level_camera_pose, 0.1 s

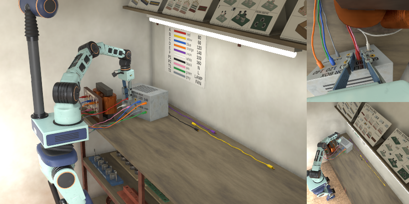R -168 837 2649, 6 100 6, -69 0 73, 24. Base. Camera 966, 0 31 95, 100 1 0
R458709912506600506431500573024 B500500500

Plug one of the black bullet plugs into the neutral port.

R457707911506600506432500573025
